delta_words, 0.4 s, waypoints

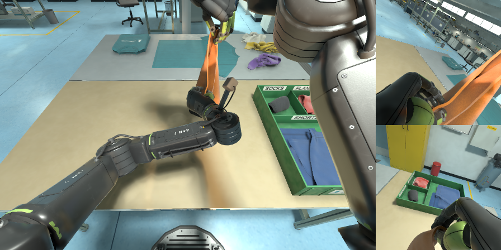R 79 178 489, 6 94 33, 98 0 -18, 0, tips 13 46 121, 21 56 125, 3 57 126, -12 50 122, -27 52 110. L 60 356 453, 32 35 88, 94 0 -34, 9, tips 15 -37 123, 21 -60 125, 4 -62 125, -12 -58 121, -28 -60 109. Base. Head 0 50. Camera 1439, 0 77 64, 100 0 0

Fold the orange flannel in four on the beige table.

R right 0 tipaway 0t507527485i499480490m501489495r500501500l500500500 L right 0 open 3t500503501i500499500m500500501r500502500l500502500 B500500500
